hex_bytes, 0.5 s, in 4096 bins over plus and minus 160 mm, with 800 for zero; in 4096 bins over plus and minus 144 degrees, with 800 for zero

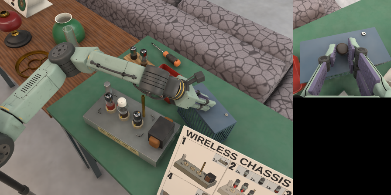R 186 670 469, 71 68 19, 26 0 -96, 22. Base. Camera 833, -1 81 59, 100 2 0

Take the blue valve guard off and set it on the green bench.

7D27FC82E800800800FFF800800800
